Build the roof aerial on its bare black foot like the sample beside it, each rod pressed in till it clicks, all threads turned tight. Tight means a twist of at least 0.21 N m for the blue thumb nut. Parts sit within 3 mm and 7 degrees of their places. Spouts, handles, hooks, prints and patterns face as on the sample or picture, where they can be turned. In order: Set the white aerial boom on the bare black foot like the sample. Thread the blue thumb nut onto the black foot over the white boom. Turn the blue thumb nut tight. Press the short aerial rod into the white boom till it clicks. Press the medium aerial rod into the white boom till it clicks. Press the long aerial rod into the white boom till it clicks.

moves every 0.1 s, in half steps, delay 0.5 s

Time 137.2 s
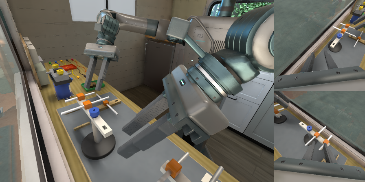C529 R459563362482577439404500528037e456506487 L495555297436577505507500600043e623514286

R510548547500456500500
R511546544499456502500
R512544542499456502500
R512544540500456500500
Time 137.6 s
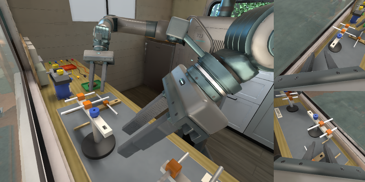C529 R459573376501577436400500498037e457512503 L495555297436577505507500600043e623515286

R511542537498456499500e498524493
R512540533498458499500 Le496498501
R512534529498464499500
R510526522500472500500
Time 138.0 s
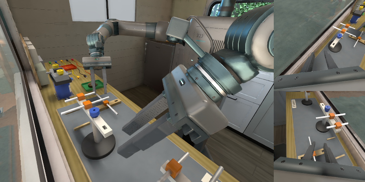C529 R460582384518577438404500471037e459518509 L495555297436577505507500600043e623515286

R509520518500478500500
hold
R503504503
hold
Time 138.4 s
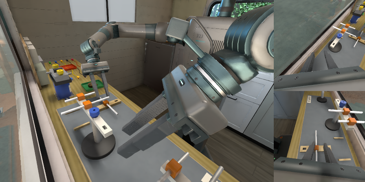C529 R462590391535576445415500447037e459523510 L495555297436577505507500600043e623515286

hold
hold
R504500501
R504504499499500502500
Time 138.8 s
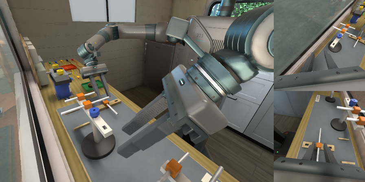C529 R463593393541575449423500437037e459525508 L495555297436577505507500600043e623514286

R508512496499498502500
R511518493
R511522491
R509522490
R508518494
R508512496
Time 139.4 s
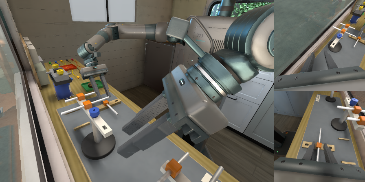C529 R463594393541576449423500437037e459526508 L495555297436577505507500600043e623514286

hold
hold
hold
R502498501499500502463
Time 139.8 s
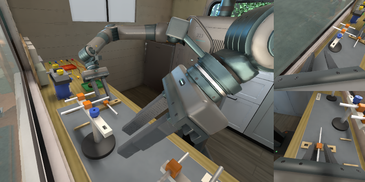C529 R464598392541576449423499436037e458527506 L495555297436577505507500600043e623514286

hold
hold
hold
hold
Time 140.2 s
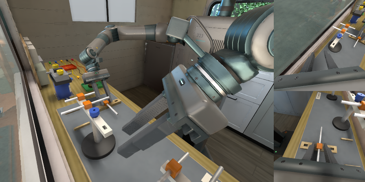C529 R465600391541576449423499436037e458528506 L495555297436577505507500600043e623514286

hold
R502484501
R503472499
R506464494500504500500
R511462485501510498500
R520458471501522498500
R527456456500532500500
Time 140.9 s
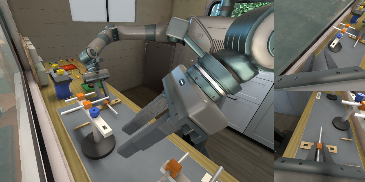C529 R465600391541576449423498436023e458528506 L495555297436577505507500600043e623514286

R532454447500538500500
R536452442500542500500
R539450439500544500500
R543450440500544500500
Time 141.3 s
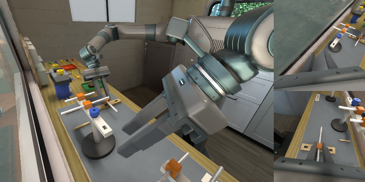C529 R466595390540576448422499438023e458526506 L495555297436577505507500600043e623514286

R544448441500544500500
R548446442498544499500e491458436
R553444441498544499500
R555444442498544499500
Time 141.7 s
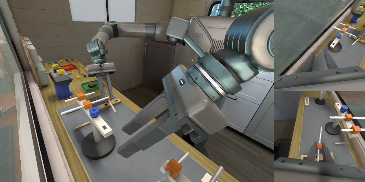C529 R470587381527576441410499457023e458521505 L495555297436577505507500600043e623514286

R545448439501544498500
R533456437501544498500
R520466433498544499500
R508474431498544499500
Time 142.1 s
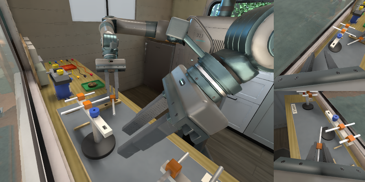C529 R478578370510576436402499483023e456513496 L495556297436577505507500600043e623514286

R498482428498544499500e519484378
R490484427500546500500
R486488426499544502500
R482490425499544502500
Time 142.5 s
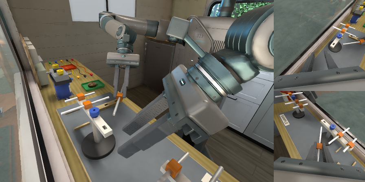C529 R486569359493577436400499510023e455508479 L496555297436577505507500600043e623514286

R478492426500544500500
R475494427498544499500
R474496433498540499500e542500404
R475496439499536502500e543498413
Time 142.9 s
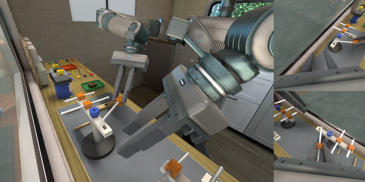C529 R486566346476576440407500537023e458505458 L495555297436577505507500600043e623514286

R480496451499528502500e537498430
R486498466499520502500
R491498482
hold
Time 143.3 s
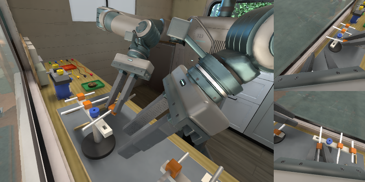C529 R483564333462577448419500558023e464504438 L496556297436577505507500600043e623514286

hold
hold
hold
R501498503500502500500
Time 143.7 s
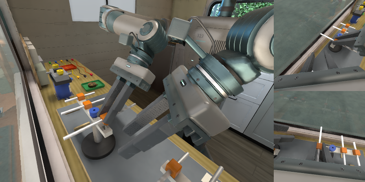C529 R478564321451576458434499575023e471503425 L496556297436577505507500600043e623514286

hold
R501500504
R500502506
R500506506498500499500
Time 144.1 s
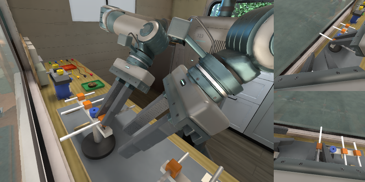C529 R478564321450576458435500576023e471504424 L496555297436577505507500600043e623514286

R501508504
R499512504
R499514504
R501518504
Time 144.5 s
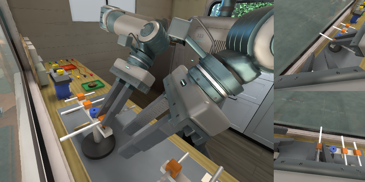C529 R478564321450576459436499577023e472504423 L496556297436577505507500600043e623514286

R501518503
R501520503503500499500
R501522503503500497500
R503532505504500495500
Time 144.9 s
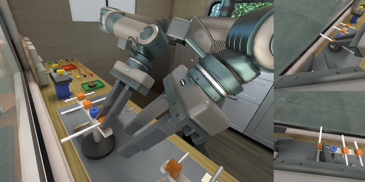C529 R478567321450576458436500577023e471505424 L496556297436577505507500600043e623514286

R503540505504500493500
R503544505
R503548505506500494500
R503550505
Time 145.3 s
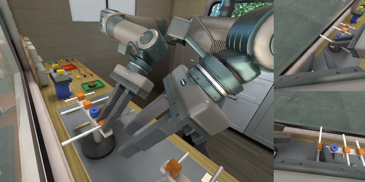C529 R478569321450576458436500577023e471507423 L496555297436577505507500600043e623514286

hold
R503544505
R501532504506500496500
R501520504
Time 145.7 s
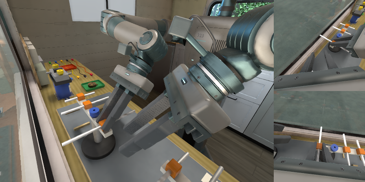C529 R478569321450576458436501577023e471508423 L496555298436577505507500600043e623514286

R501508504503500497500
R501500504501500498500
R501496503
R501494503
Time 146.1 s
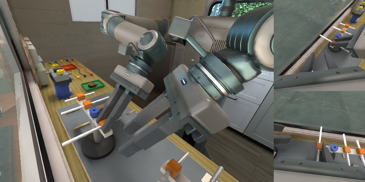C529 R478569321450576458436500577023e471508423 L496555297436577505507500600043e623514286

hold
R501494503500500500500
hold
hold
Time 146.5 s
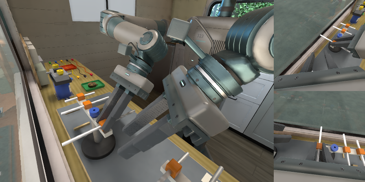C529 R478569321450576458436500577023e471508423 L496556297436577505507499600043e623514286

hold
R501496504500498500514
hold
R503500505
hold
R501500503
R504490506
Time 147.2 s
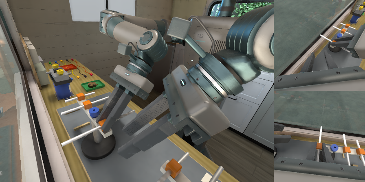C529 R477569321450576458436500577023e471508423 L496555297436577505507500600043e623514286

R508476509e502484501
R512464514e504472501
R513454523e499470510
R506448540
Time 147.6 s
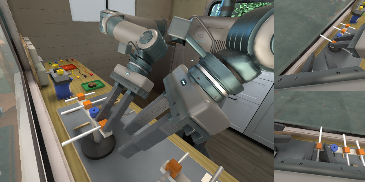C529 R478569321450576458436500577037e471508424 L496555297436577505507500600043e623514286

R495446555
R483448570
R480452574
R482462563
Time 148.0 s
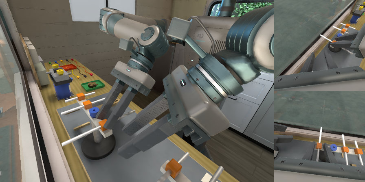C529 R478567321450576458436500577037e471505424 L496556297436577505507500600043e623514286

R488474544
R493486523
hold
hold
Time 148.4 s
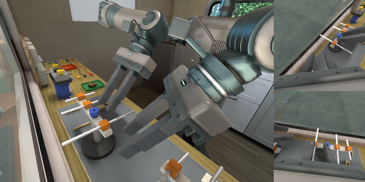C529 R479557330450576458436500576037e468499431 L496555297436577505507500600043e623514286

hold
hold
hold
hold
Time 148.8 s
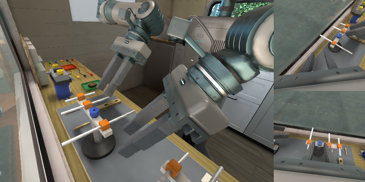C529 R476551339450576458436500576037e465496440 L496555297436577505507500600043e623514286

hold
R501498504
hold
hold
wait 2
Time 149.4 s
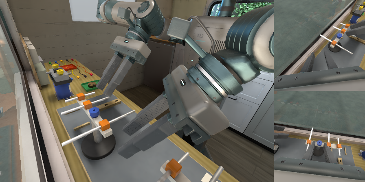C529 R476551339450576458436500577037e465496440 L496555297436577505507500600043e623514286

hold
hold
hold
hold
hold
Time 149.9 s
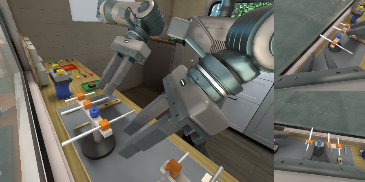C529 R475551339450576458436500577037e465496440 L496555297436577505507500600043e623514286

hold
hold
hold
hold
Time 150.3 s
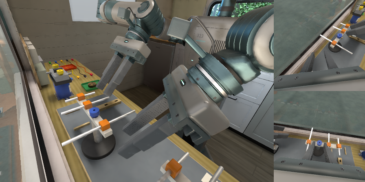C529 R475551339450576458436500577037e465496440 L496555297436577505507500600043e623514286

done
